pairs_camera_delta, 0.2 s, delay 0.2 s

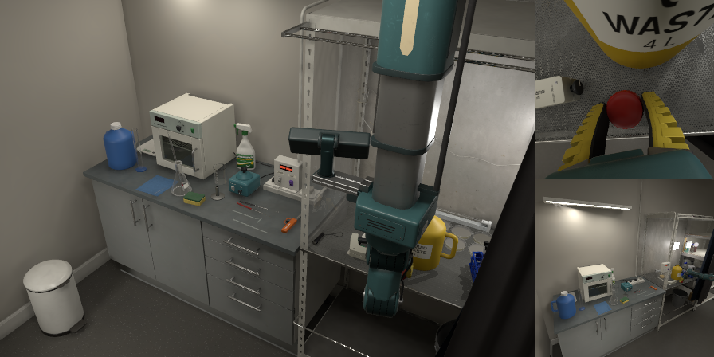R 538 381 1986, 16 61 77, 91 20 -35, 53. Base. Camera 1369, -1 -86 -51

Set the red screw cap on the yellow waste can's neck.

position x=-3 y=-40 z=-26 rotation rx=-0.3 ry=-5.8 rz=-3.6 grip=-9 | base forward=+0 left=+0 turn_left=+0.0
